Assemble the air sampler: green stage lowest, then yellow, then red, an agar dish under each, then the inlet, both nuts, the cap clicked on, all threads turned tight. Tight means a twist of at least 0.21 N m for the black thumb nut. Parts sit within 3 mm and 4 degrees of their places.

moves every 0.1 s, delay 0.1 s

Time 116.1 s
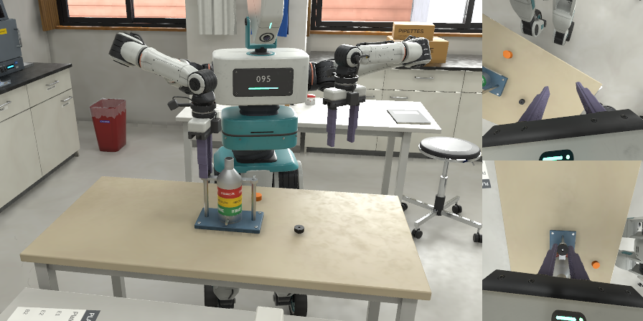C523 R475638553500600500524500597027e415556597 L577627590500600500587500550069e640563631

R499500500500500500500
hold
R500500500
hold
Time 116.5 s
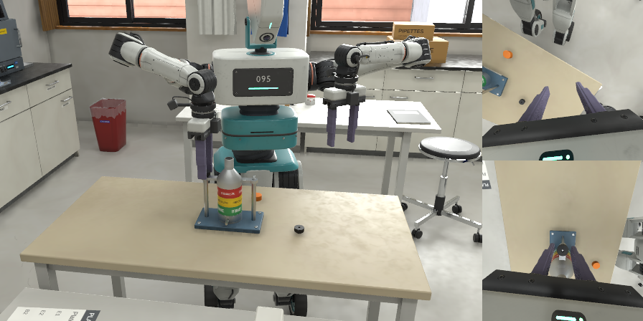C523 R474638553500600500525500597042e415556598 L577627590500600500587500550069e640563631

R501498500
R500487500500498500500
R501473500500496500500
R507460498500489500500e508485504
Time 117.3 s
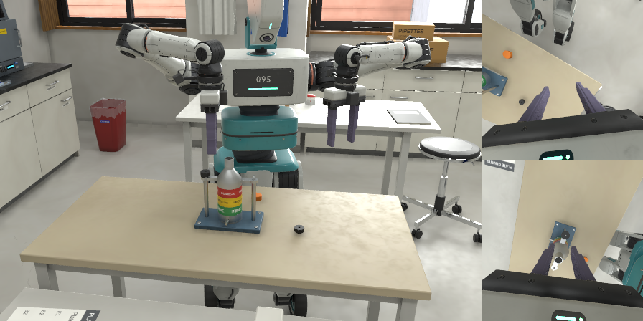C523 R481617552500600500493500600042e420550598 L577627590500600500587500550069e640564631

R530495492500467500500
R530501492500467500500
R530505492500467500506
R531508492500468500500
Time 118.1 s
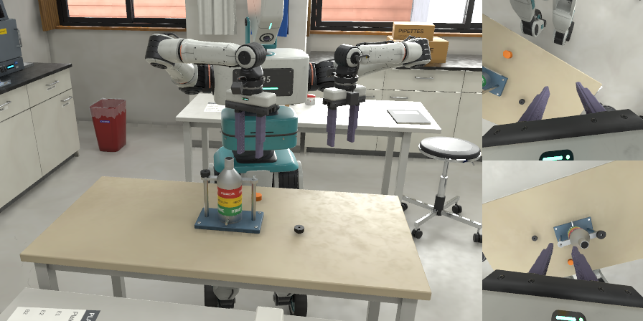C523 R508620545500600501412499548048e443555586 L577627590500600500587500550069e640564631

R530515492500468499500
R529517492500468499500
R529519492499467499500
R530521492499467500500
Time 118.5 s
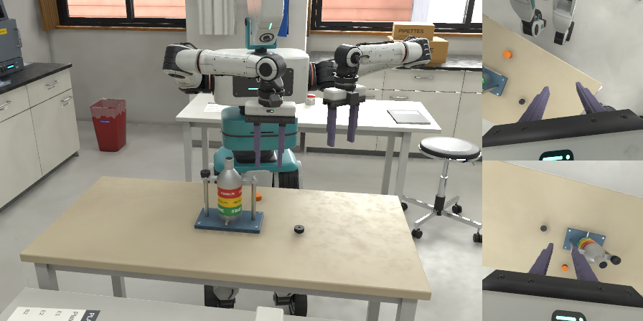C523 R520627542500600501400500501048e456562582 L577627590500600500587500550069e640564631

R529524493499467500500
R529529493500467499500
R528534492500468499500
R525541493499471500500
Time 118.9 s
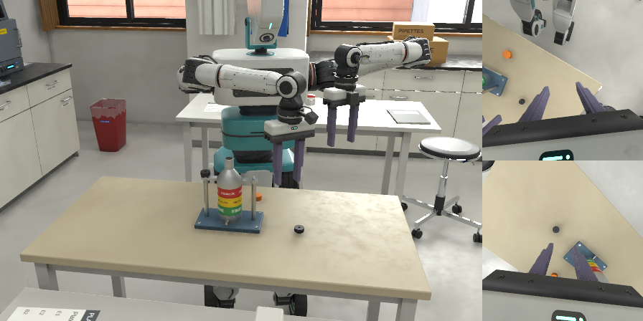C523 R533638539500600501412500453048e469570581 L577627590500600500587500550069e640564631

R520546494499474500500
R514547496499480499500
R508544498499487499500
R503535499499493500500
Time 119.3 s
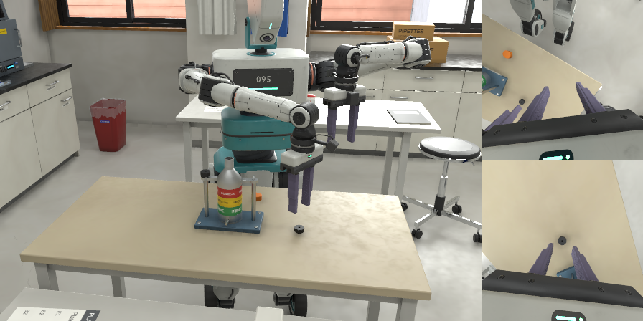C523 R541658537500600501433500426048e480583581 L577627590500600500587500550069e640564631

R501525499499497500500
R500513499
hold
R500500500500500500500
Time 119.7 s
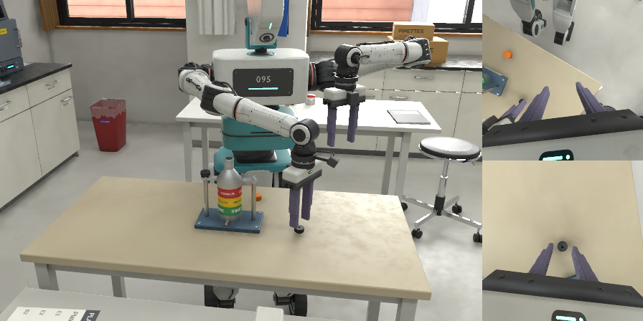C523 R541667537500600500436500423048e482589581 L577627590500600500587500550069e640564631

hold
hold
R500509500
R500517501
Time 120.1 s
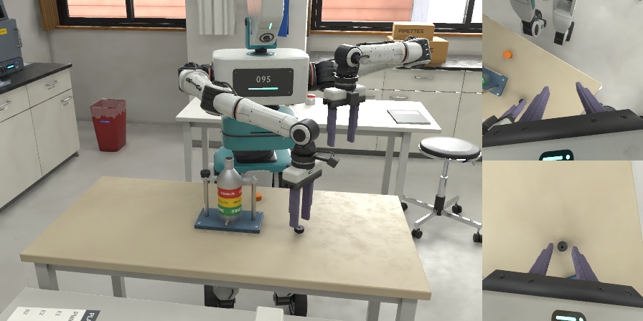C523 R541667537500600500437500423048e482589581 L577627590500600500587500550069e640564631

R500517501
R500512500
hold
hold
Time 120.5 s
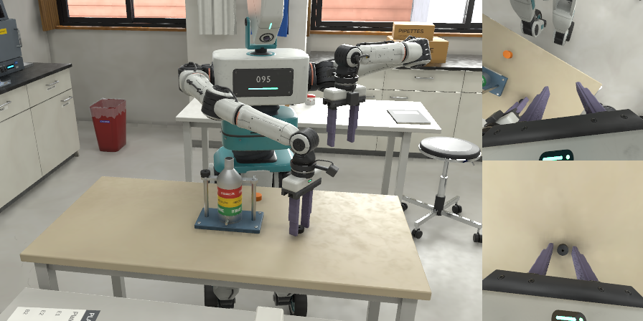C523 R541674537500600500437500423048e483593582 L577627590500600500587500550069e640564631

R500500500500500499465
hold
R500500500500500500500
hold
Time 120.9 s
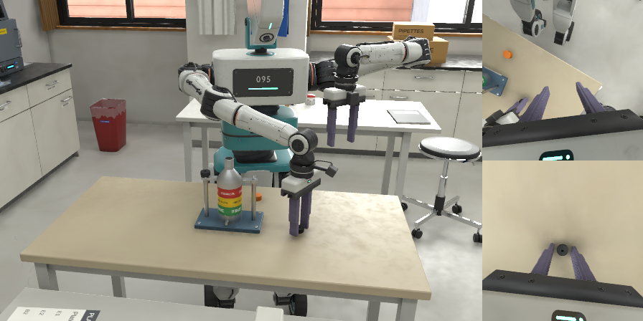C523 R541674537500600500436500423032e482593581 L577627590500600500587500550069e640564631

hold
hold
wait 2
R500487500500498500500
R499473500500496500500
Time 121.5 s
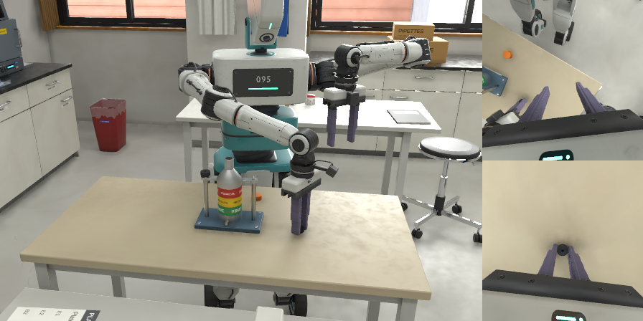C523 R541673537500600500437500422027e482593582 L577627590500600500587500550069e640564631

R498461500500492500500
R496455501501488500500e493472500
R491451503501482500500
R487453505500477500500
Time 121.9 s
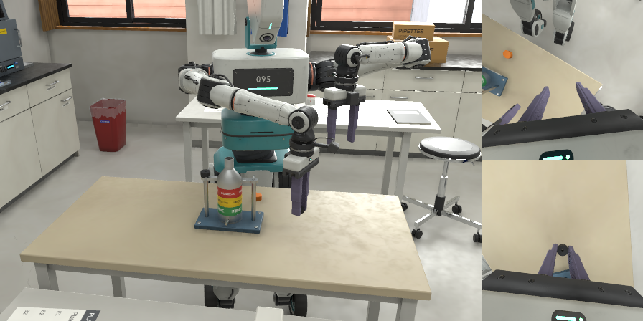C523 R540655537500600500449500414027e480584581 L577627590500600500587500550069e640564631

R483460507500473500500
R480467507501471501500
R479474507501470501500
R479480508501469500500
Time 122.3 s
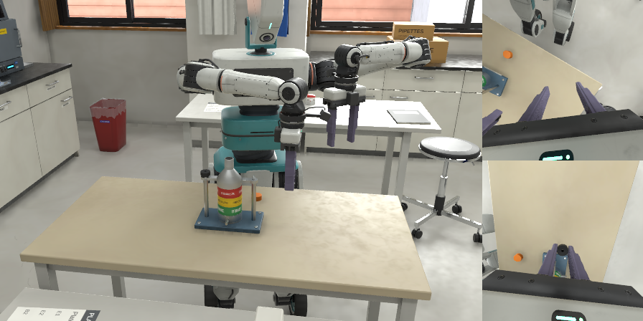C523 R533639540500600500488500401027e470573580 L577627590500600500587500550069e640564631

R479485508501469500500
R479488508501470501500
R478490508500470501500
R478490508500470500500
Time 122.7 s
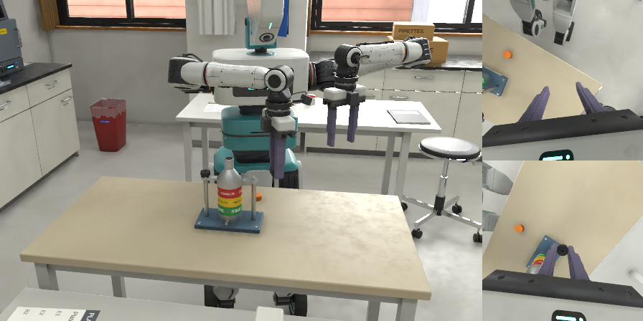C523 R523632543500600500534500406027e459569580 L577627590500600500587500550069e640564631

R478492507501469500500
R479494507501470500500
R480498507500472501500
R482502507500475501500
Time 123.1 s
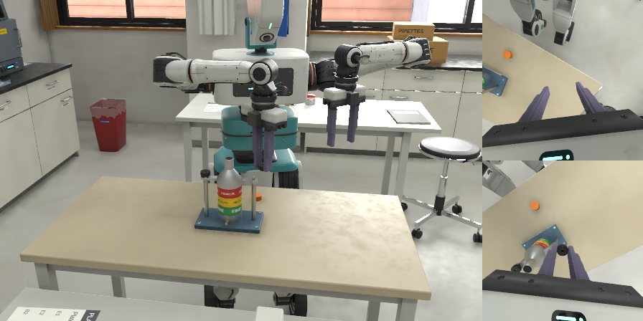C523 R514629547501600500572499431027e448569580 L577627590500600500587500550069e640564631

R487508505501481500500
R493512503501488500500
R497509501
hold
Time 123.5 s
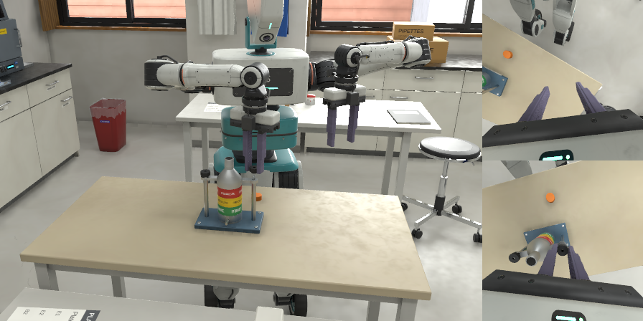C523 R509633549500600500587500451027e442571580 L577627590500600500587500550069e640564631

R500500500500500500500
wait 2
R500502500
R500504500
R500505500
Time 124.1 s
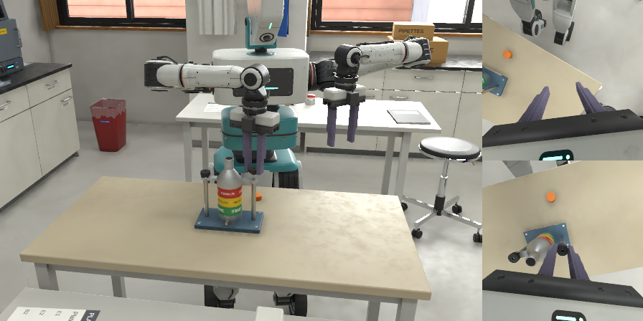C523 R509633548500600500587500451027e441572580 L577627590500600500587500550069e640563631

R500505500
R500505500
R500506500
R500506500
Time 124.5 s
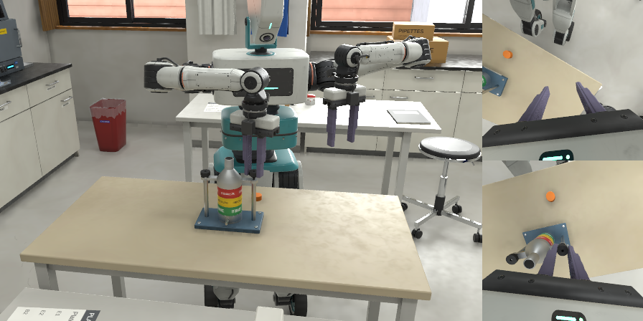C523 R509635548500600500587500451027e441573580 L577627590500600500587500550069e640563631

hold
hold
R500502500500513500500
R500502500500528500500e501494501
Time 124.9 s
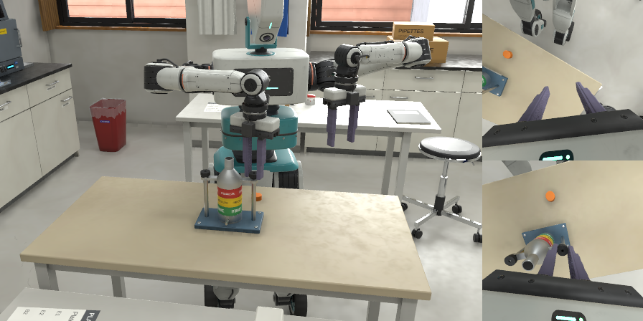C523 R509637548500600500587500451027e441573580 L577627590500600500587500550069e640563631

R500502500500542500500
R500502500500551500500
R500502500500555500500
R500502500500556500500
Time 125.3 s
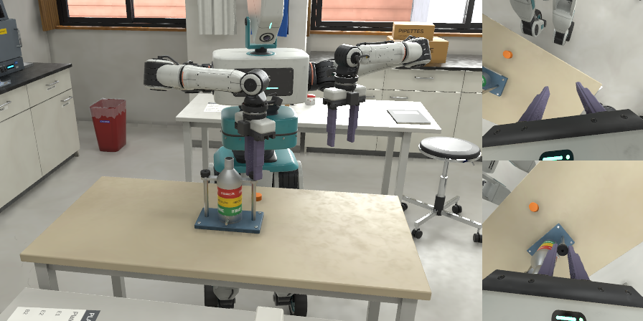C523 R509637548500600500546500411027e441571581 L577627590500600500587500550069e640563631

R500502500500556500500
R500502500500556500500
R500502500500556500500e502491502
R500502500500556500500
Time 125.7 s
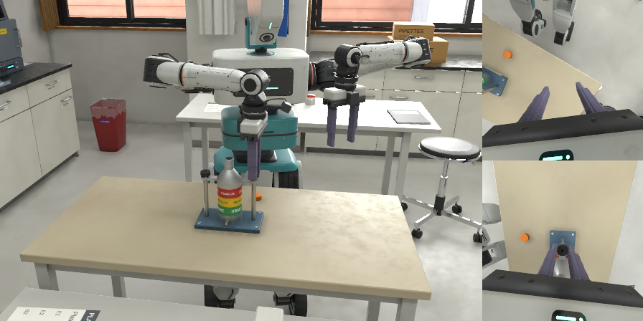C523 R509637548500600500466500406027e441569581 L577627590500600500587500550069e640563631

R500502500500556500500
R500502500500556500500
R500502500500556500500
R500501500500556500500e504490503
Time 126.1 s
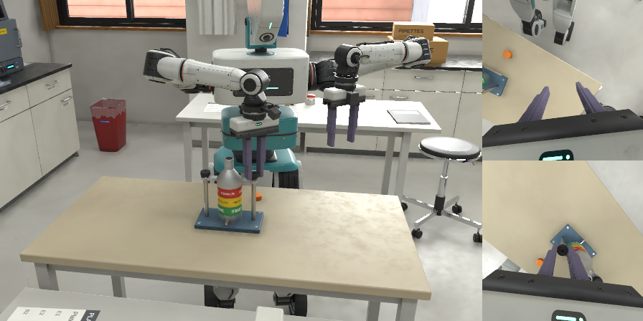C523 R509637548500600500407500463027e442565582 L577627590500600500587500550069e640563631

R500501500501555500500
R500502500501555500500
R500501500500556500500
R500501500500556500500
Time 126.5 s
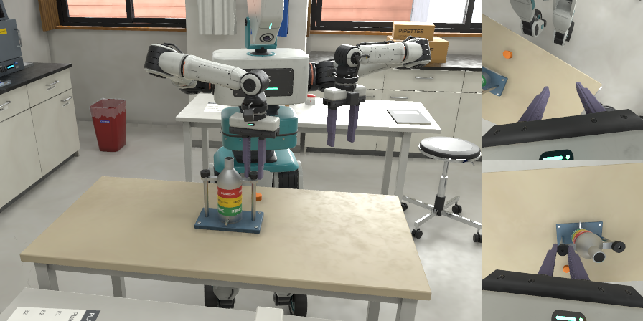C523 R509637548500600500410500543027e443561583 L577627590500600500587500550069e640564631

R500501500500555500500
R500501500500554500500e506488504
R500501500500546500500
R500501500500535500500
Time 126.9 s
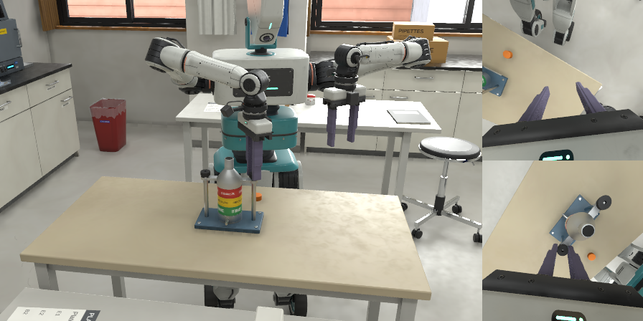C523 R509637548500600500471500596027e444557585 L577627590500600500587500550069e640564631

R500501500500520500500
hold
hold
hold
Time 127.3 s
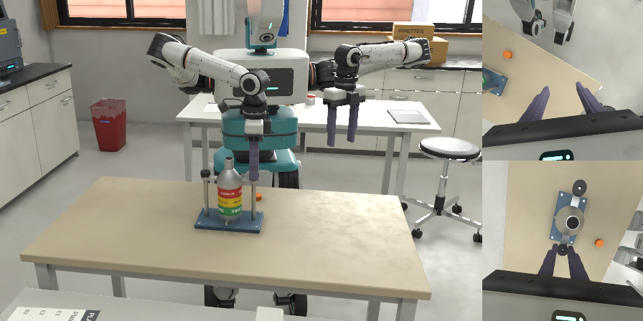C523 R509637548500600500504500600027e445555586 L577627590500600500587500550069e640564631

R500501500500499500510
R500501500500499500508
hold
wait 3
R500500500500492500500
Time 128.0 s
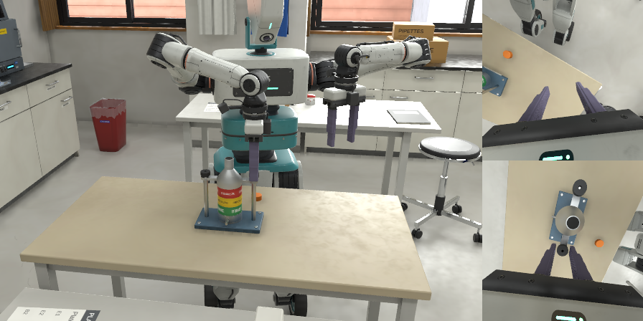C523 R509637548500600500504500600035e445555586 L577627590500600500587500550069e640564631

R500500500500479500500
R500500500500464500500
R500499500500453500500
R500500500500447500500
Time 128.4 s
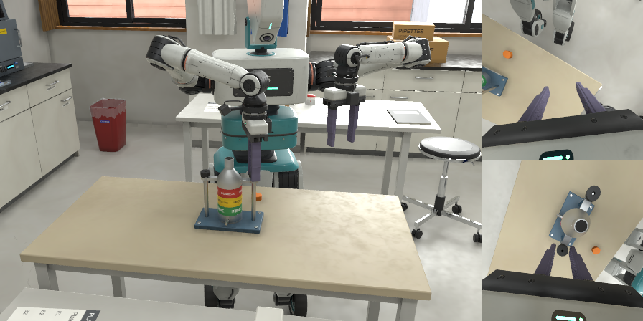C523 R509637549500600500474500597035e444557585 L577627590500600500587500550069e640564631

R500500499500445500500
R500500499500444500500
R500500500500444500500
R500500501500445500500e498506498
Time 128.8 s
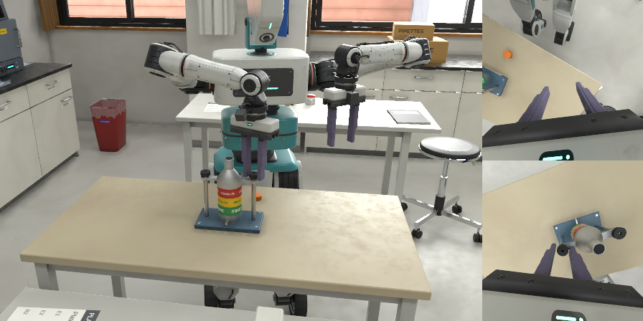C523 R509637548500600500412500547035e443562583 L577627590500600500587500550069e640564631

R500500500499445500500
R500500500500444500500
R500500500500444500500
R500500500500445500500
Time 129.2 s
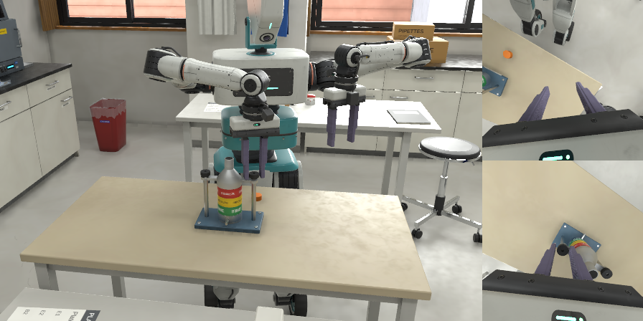C523 R509637549500600500406500466035e442565582 L577627590500600500587500550069e640563631

R500500500500445500500
R501500500500445500500e499505499
R500500500500445500500
R500500500500444500500
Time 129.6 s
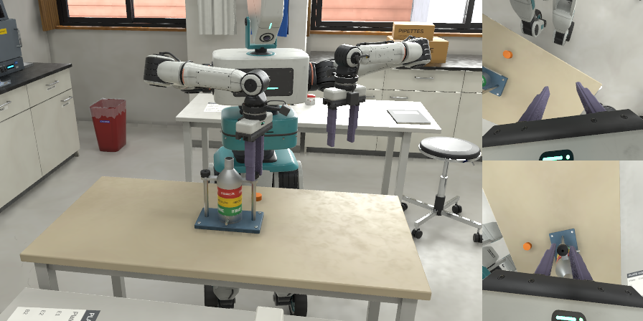C523 R509637548500600500461500408035e442568581 L577627590500600500587500550069e640564631

R500500500500444500500
R500500500500445500500
R500500500500445500500
R500500500500445500500e500503499
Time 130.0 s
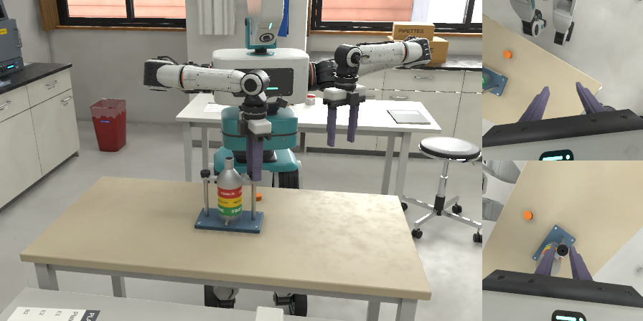C523 R509637548500600500543500410035e441571580 L577627590500600500587500550069e640564631

R500500500500444500500
R500500500500444500500
R500500500500445501500
R500500500500445501500
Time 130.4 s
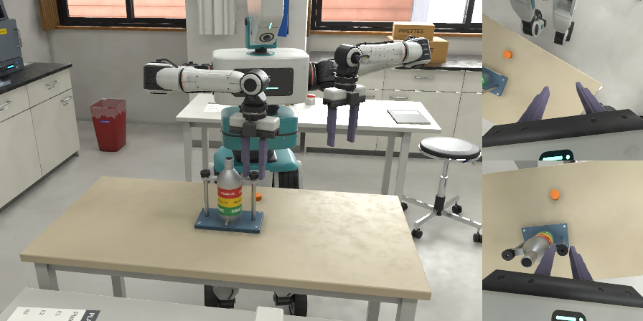C523 R509637548500600500596500471035e441574580 L577627590500600500587500550069e640563631

R500500500500445500500
R500500500500449500500
R500500500500457500500
R500500500500471500500e501499500
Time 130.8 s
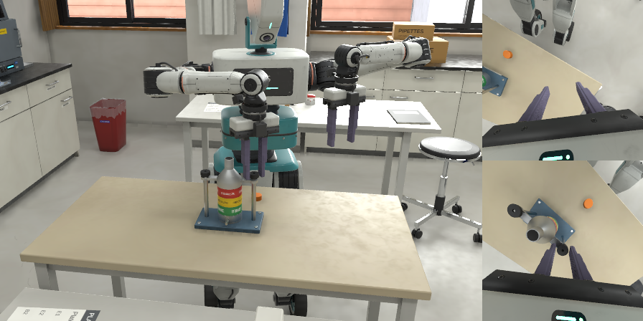C523 R509637548500600500587500549035e441576579 L577627590500600500587500550069e640563631

R500500500500487500500
hold
hold
R500500500500501500478
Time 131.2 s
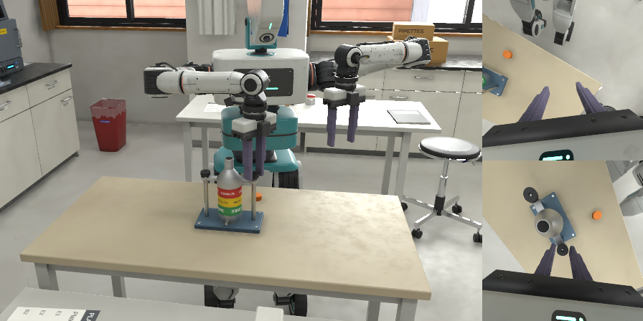C523 R509637548500600500571500570035e441576580 L577627590500600500587500550069e640564631

hold
hold
hold
hold
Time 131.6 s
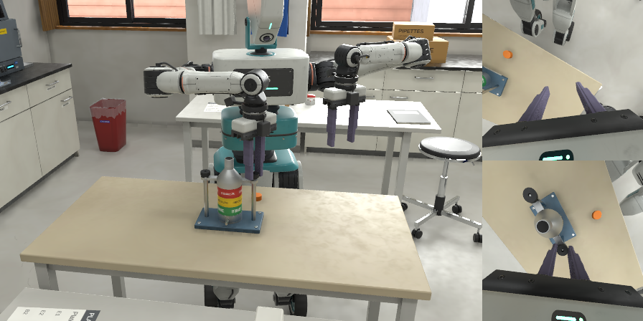C523 R509637548500600500572500570027e441576580 L577627590500600500587500550069e640564631

hold
R500500500500506500500
R500500500500518500500
R500500500500532500500
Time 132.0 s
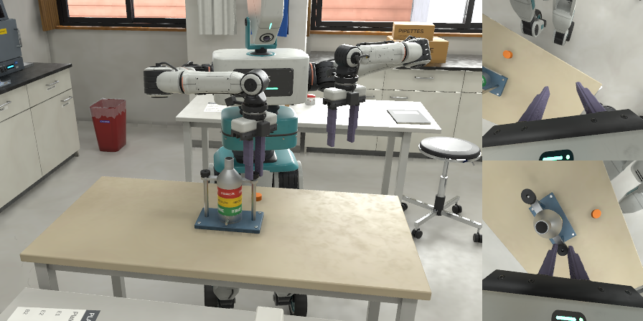C523 R509637548500600500577500564026e441576580 L577627590500600500587500550069e640564631

R500500500500544500500
R500501500500550500500
R500500500500552500500
R500500500500553500500e501493501
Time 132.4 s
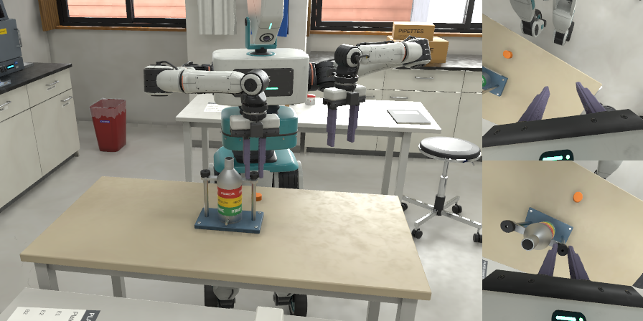C523 R509637548500600500600500504026e441575580 L577627590500600500587500550069e640564631

R500500500500553500500
R500500500500553500500
R500500500500553500500
R500500500500553500500
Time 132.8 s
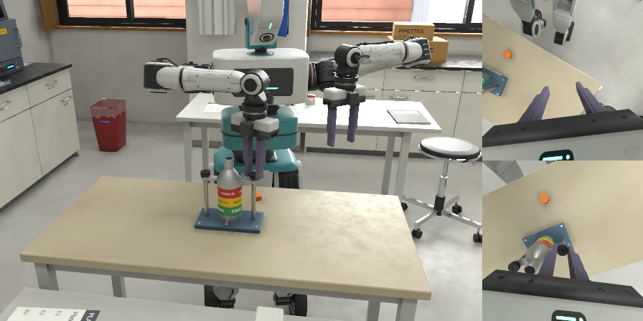C523 R509637548500600500572500431026e441573580 L577627590500600500587500550069e640564631

R500500500500553500500e500493502
R500500500500553500500
R500501500500553500500
R500500500500553500500
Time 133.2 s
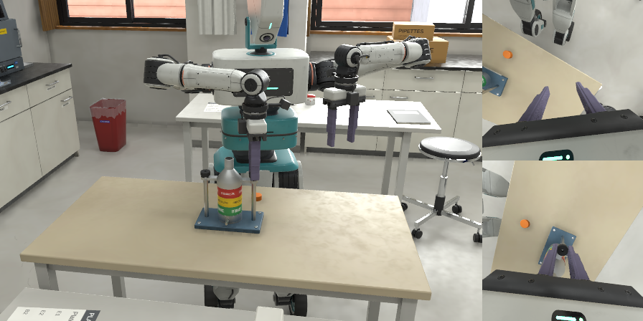C523 R509637548500600500501500400026e441570581 L577627590500600500587500550069e640564631

R500500500500553500500e501492502
R500500500500553499500
R500500500500553499500
R500500500500553500500
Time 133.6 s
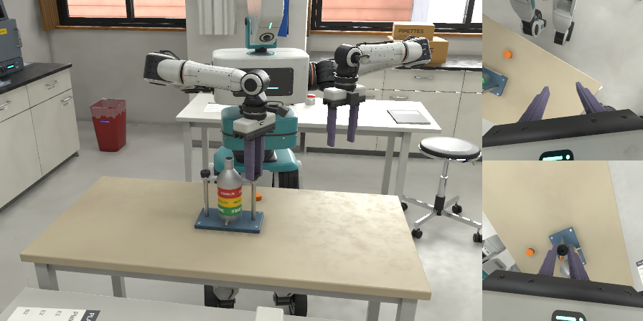C523 R509637548500600499429500429026e442567582 L577627590500600500587500550069e640563631

R500500500501553500500
R500500500500553500500e502491503
R500500500500553500500
R500500500500553500500
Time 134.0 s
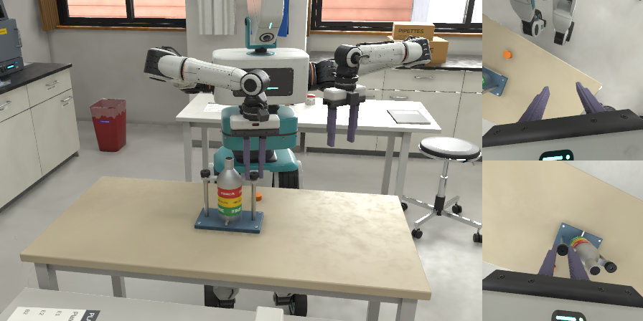C523 R509637548500600500400500501026e442564582 L577627590500600500587500550069e640563631

R500500500500553500500
R500500500500553500500e503489504
R500500500500553500500
R500500500500553500500
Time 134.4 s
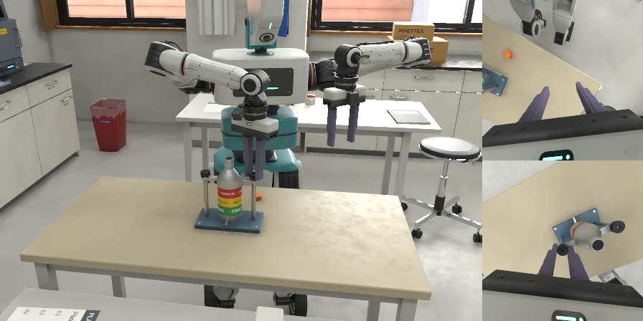C523 R509637548500600500431500572026e443560584 L577627590500600500587500550069e640564631

R500500500500553500500
R500500500500548500500
R500500500500538500500
R500500500500525500500
